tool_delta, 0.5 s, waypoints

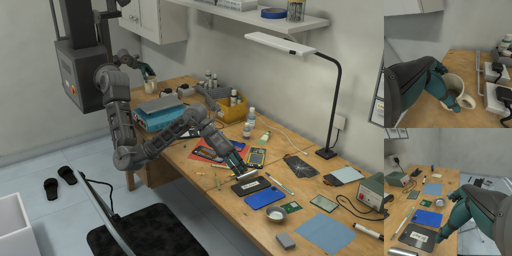R 134 743 1110, 43 88 21, 42 1 -91, 96, tips 15 -12 123, 21 106 124, 4 106 125, -13 107 122. L -288 836 2204, 44 88 -17, -36 0 -93, 94, tips 15 8 124, 21 -101 126, 4 -101 125, -13 -102 122. Camera 929, -1 48 88, 100 3 0

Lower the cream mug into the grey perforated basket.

R500500500500500500500 L500500510500500500496t500500500i500504500m500505500r500505500
